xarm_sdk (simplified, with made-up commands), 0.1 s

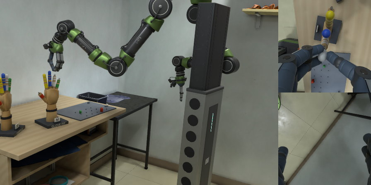R 209 -269 134, 33 -37 -87, 76 -43 48, 126, tips 0 -75 146, 12 74 147, -12 74 147. L 554 513 313, -7 11 -99, 100 6 -6, 4, tips 0 11 144, 12 -10 146, -12 -11 146. Base. Camera -730 1457 552, 58 -79 -22, -79 -60 7
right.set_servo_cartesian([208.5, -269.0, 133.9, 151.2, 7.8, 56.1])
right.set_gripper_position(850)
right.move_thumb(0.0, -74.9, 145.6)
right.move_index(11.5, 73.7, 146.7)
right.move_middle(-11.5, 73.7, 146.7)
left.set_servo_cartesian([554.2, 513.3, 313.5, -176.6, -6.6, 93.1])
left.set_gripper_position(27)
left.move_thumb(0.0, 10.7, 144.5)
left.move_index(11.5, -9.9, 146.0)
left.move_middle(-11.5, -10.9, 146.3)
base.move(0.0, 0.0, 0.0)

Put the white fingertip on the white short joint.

right.set_servo_cartesian([208.4, -269.0, 133.9, 151.3, 7.7, 56.1])
right.move_index(11.5, 73.6, 146.8)
right.move_middle(-11.5, 73.6, 146.8)
left.set_servo_cartesian([554.1, 515.9, 302.6, -176.6, -6.3, 93.1])
left.set_gripper_position(0)
left.move_thumb(0.0, 2.0, 140.9)
left.move_index(11.5, -2.5, 143.3)
left.move_middle(-11.5, -2.2, 142.7)
base.move(-0.1, 0.0, 0.0)
